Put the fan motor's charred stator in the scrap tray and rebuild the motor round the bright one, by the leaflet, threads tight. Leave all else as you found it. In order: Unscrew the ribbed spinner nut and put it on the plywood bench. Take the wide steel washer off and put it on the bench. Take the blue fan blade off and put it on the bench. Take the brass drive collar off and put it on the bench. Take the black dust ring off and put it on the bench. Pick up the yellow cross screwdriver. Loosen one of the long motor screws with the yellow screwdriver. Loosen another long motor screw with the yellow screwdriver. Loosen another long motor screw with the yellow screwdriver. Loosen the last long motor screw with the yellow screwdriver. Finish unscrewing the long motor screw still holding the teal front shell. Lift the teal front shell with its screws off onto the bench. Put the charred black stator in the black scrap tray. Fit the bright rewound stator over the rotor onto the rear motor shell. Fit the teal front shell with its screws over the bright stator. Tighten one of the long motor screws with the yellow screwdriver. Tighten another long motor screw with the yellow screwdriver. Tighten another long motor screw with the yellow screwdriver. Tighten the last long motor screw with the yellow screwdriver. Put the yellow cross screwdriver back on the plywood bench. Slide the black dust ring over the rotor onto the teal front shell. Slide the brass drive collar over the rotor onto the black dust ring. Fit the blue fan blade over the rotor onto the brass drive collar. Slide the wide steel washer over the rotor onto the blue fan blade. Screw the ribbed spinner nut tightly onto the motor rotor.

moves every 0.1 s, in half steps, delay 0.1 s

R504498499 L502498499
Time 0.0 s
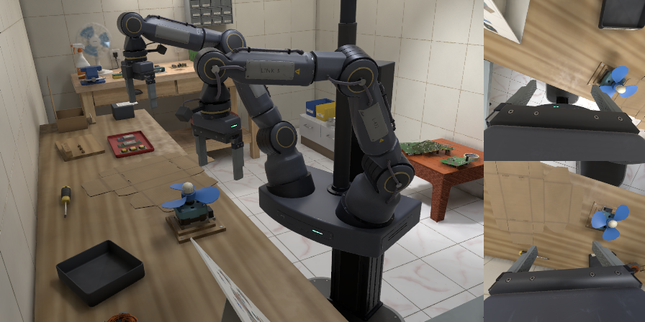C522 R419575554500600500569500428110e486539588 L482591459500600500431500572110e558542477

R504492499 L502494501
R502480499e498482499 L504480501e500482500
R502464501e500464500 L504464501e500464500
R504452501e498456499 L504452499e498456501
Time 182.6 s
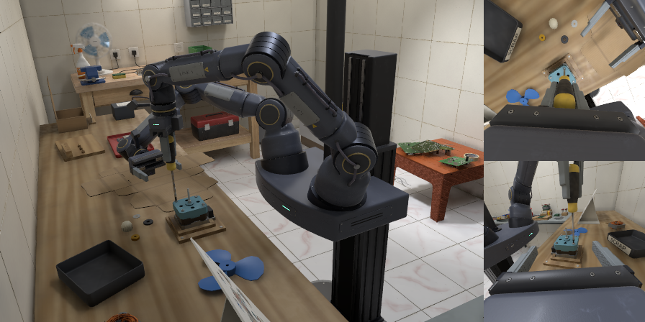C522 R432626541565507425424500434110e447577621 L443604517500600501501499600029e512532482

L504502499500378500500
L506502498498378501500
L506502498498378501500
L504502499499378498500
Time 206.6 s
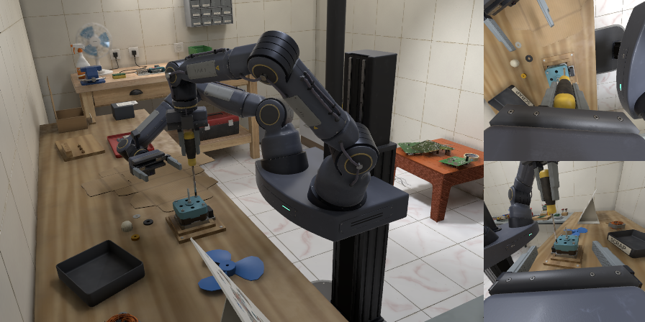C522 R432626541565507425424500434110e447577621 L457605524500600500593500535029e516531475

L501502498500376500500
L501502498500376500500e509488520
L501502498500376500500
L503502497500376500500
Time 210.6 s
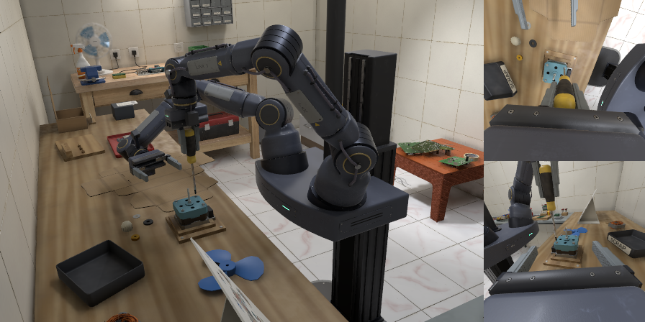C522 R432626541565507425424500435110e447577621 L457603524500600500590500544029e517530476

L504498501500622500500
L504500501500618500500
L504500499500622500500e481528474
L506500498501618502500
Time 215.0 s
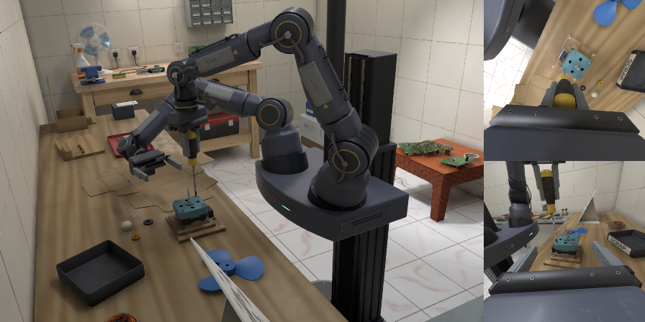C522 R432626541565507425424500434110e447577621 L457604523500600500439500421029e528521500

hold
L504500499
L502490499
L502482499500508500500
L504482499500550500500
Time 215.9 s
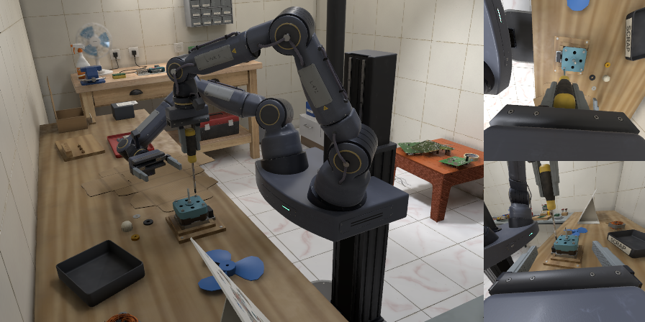C522 R432626541565507425424500435110e447577621 L457602523500600500402500478029e527521494

L502498499500618500500e483512465
L501498498500620500500
L499500498500622500500
L500498500500620500500
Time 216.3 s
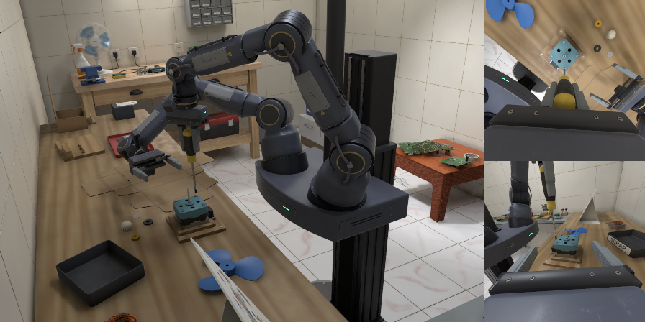C522 R432626541565507425424500435110e447577621 L457602523500600500422500562029e524524487

L502498501500622500500
L502500501502620499500
L502500499502618499500
L502500499500622500500
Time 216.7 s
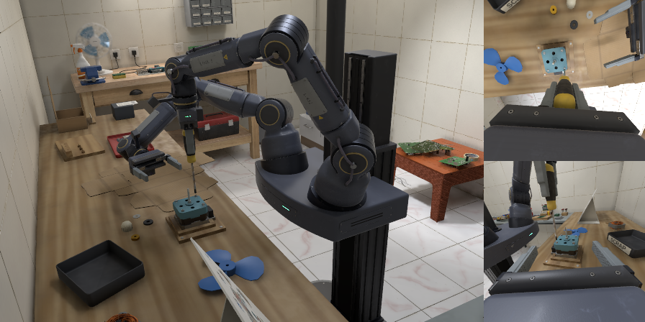C522 R432626541565507425424500435110e447577621 L457602524500600500500500600029e521526482

L504498501501620502500
L504498501501618502500
L504500501500620500500
L502500501500620500500e479524474
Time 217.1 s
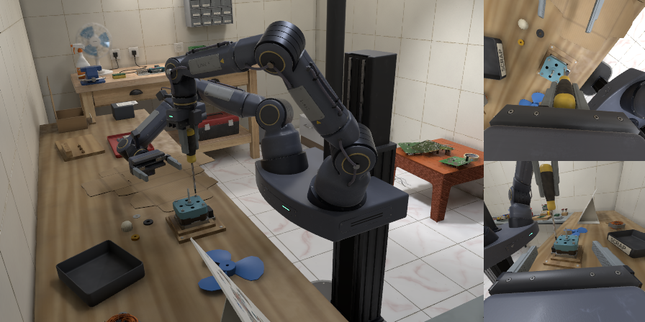C522 R432626541565507425424500435110e447577621 L457602524500600500578500562029e518529477

L502498499500620500500
L504498499501622502500
L506500498501622502500
L506500498500620500500
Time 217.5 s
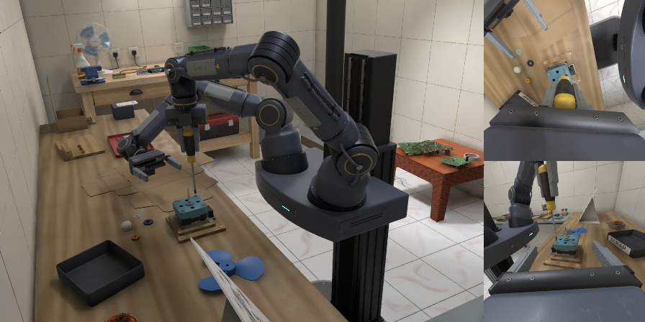C522 R432626541565507425424500435110e447577621 L457602524500600500597500477029e515534471

L504500499500618500500
L504498499500620500500e479528476
L504498499500620500500
L504500499501618502500
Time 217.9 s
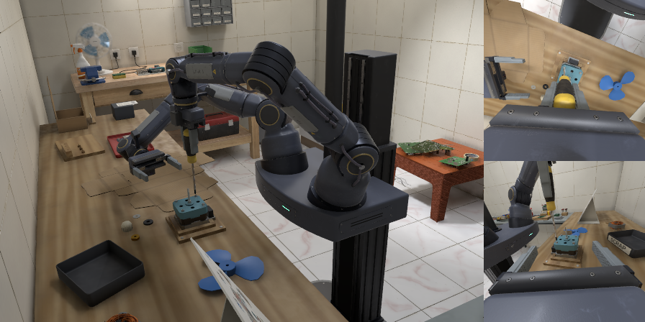C522 R432626541565507425424500435110e447577621 L457602524500600500543500410029e511539467

L504500499501620502500
L503498497500622500500
L503500497500614500500e479534483
L503508497500570500500
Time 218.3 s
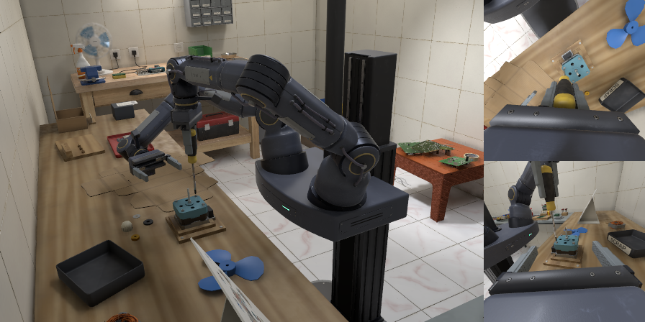C522 R432626541565507425424500435110e447577621 L457603524500600500457500410029e507545463

L504514499500516500500
L502510501500454500500
L502502501500406500500
L502502501500382500500
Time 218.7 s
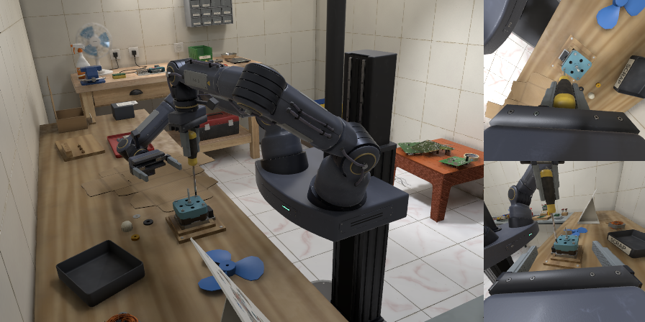C522 R432626541565507425424500434110e447577621 L457604524500600500460500408029e508544464

L502502499500378500500
L502502499500376500500e512478515
L502502499500378500500
L500502500500378500500
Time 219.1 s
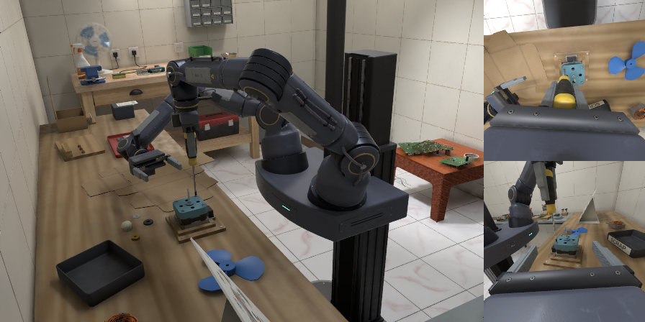C522 R432626541565507425424500434110e447577621 L457604524500600500546500411029e511538467

L500502500500378500500
L500502500500376500500
L502502499500376500500
L502502499500376500500
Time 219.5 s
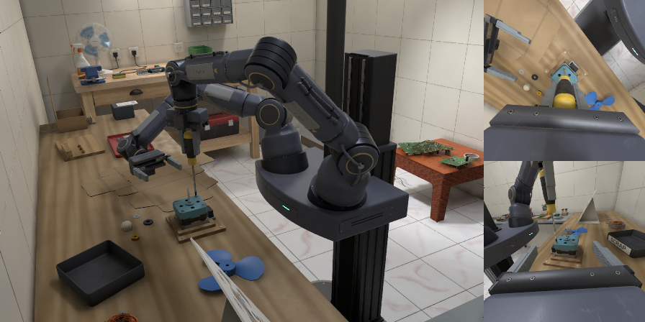C522 R432626541565507425424500434110e447577621 L457604524501600500598499480029e515533473

L502502499500376500500e514484521
L501502498500378500500
L501502498500378500500
L501502498498376501500
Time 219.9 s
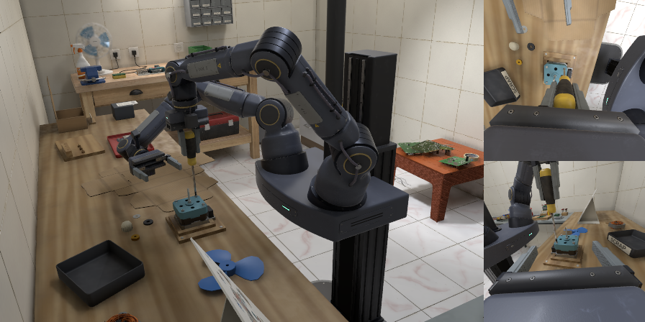C522 R432626541565507425424500434110e447578621 L457604524500600500584499555029e517530476

L503502497498376501500
L503502497500378500500
L503502497500378500500
L503502497498376501500
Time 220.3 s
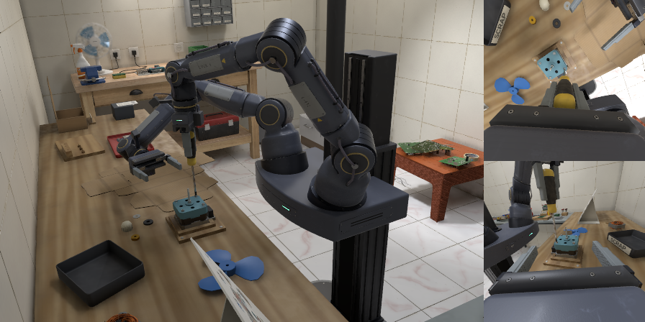C522 R432626541565507425424500434110e447577621 L457604524500600500497500600029e521526483

L503502497498376501500e510490522
L505502497500376500500
L505502497500378500500
L504502499498378501500
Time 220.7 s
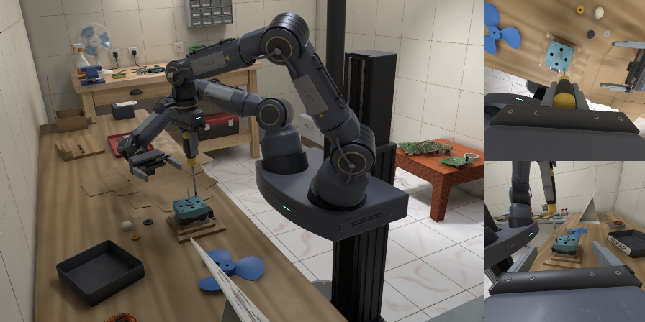C522 R432626541565507425424500434110e447577621 L457604523500600501420500560029e524523488

L504502499498378501500
L504502499500378500500
L504502499500376500500
L504502501500376500500
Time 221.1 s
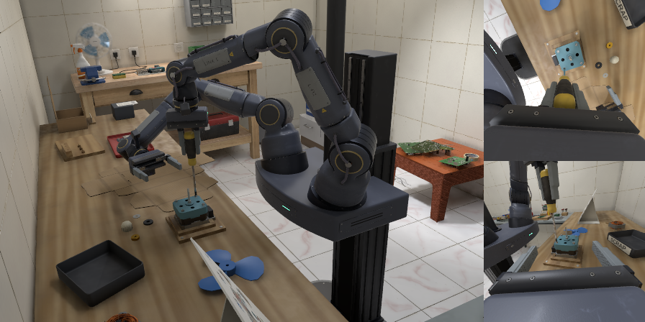C522 R432626541565507425424500434110e447577621 L457604523500600500401500486029e526522494

L504502501500386500500
L504502501500426500500
hold
L502502499500494500500
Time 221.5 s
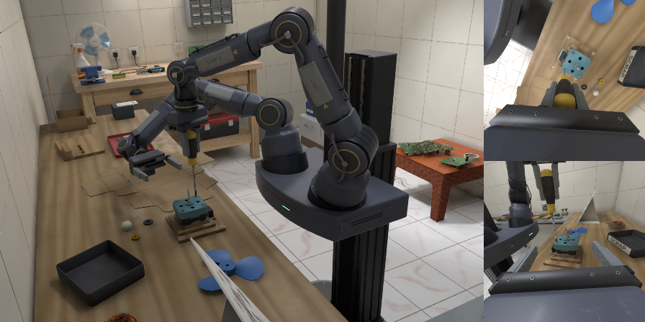C522 R432626541565507425424500434110e447577621 L457604524500600500437500422029e528521500

hold
L502500499
L504490499
L504482499500506500500
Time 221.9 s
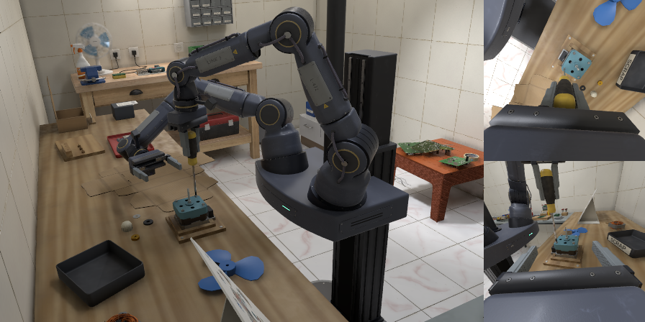C522 R432626541565507425424500434110e447577621 L457604524500600500439500421029e528520500

L501482498500548500500
L501492498500592500500
L501498498501614502500
L501498498501616502500
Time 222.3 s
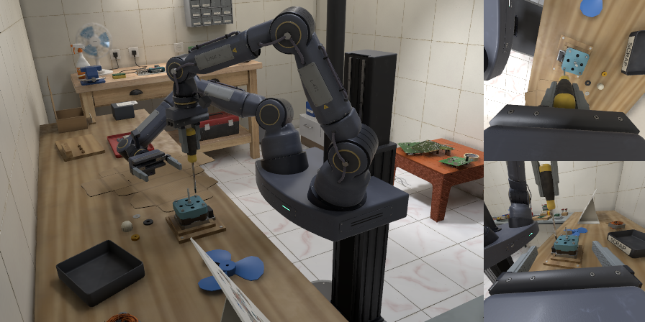C522 R432626541565507425424500435110e447577621 L457602523500600500411500455029e527521496

L501498498500618500500
L501498498500618500500e481512466
L502500499500618500500
L502500499500618500500
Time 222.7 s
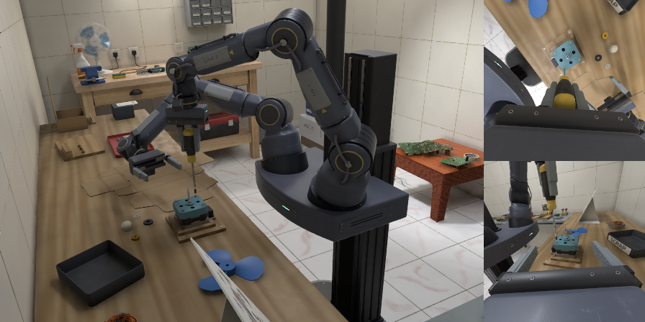C522 R432626541565507425424500435110e447577621 L457602523500600500408500540029e525523489

L502500499500616500500
L500498500500618500500
L502498499500616500500
L502500501500616500500
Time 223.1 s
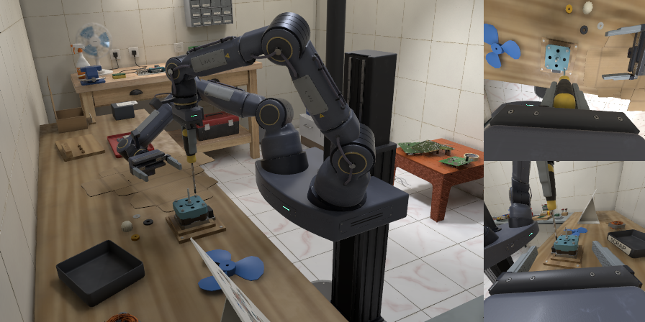C522 R432626541565507425424500435110e447577621 L457602523500600500472500596029e522525484

L502500501500616500500
L502500501500618500500
L502498499500618500500
L502498499500616500500e480520472
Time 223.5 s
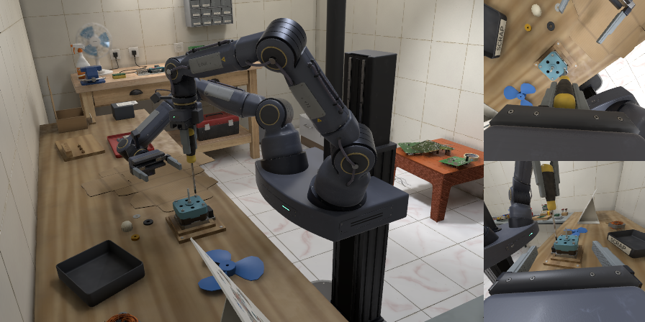C522 R432626541565507425424500435110e447577621 L457602524500600500555500583029e519528479

L504500501500616500500
L504500501500618500500
L504500501500618500500
L504498499501618502500
